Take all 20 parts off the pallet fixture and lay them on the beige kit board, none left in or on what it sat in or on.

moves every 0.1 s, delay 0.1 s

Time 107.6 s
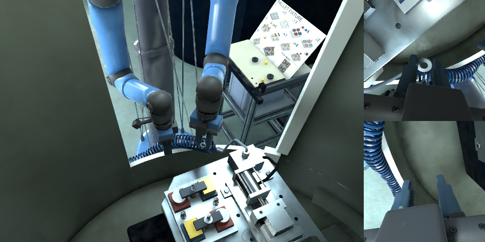C551 R486714393506600493520492402039e440685458 L519701388497598483410505543023e533678469

R518464462490510492500 L525524539504502498500
R518464462491510492500 L525523540505502498500
R518465462492510492500 L524523540506502499500
R518467461494510492500 L523522538507502499500
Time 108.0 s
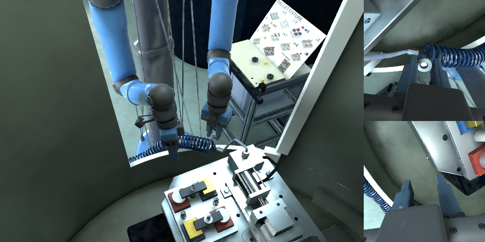C551 R494698376515596477504476403039e448685446 L530711406499599488412505547023e538684486

R519472459496510494500 L520519533506501499500
R520477456498510496500 L517516527505501499500
R520484454501510497500 L511511518
R520490454504510499500 L506506510502501500500
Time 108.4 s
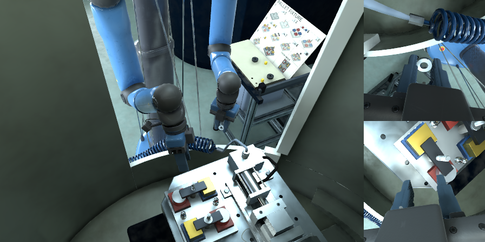C551 R503686358520593468486471405039e458681429 L539720421500600497413501549023e539685499

R520495454507510501500 L503502504
R519499455510509503500
R518501458512509505500
R516503463513509506500
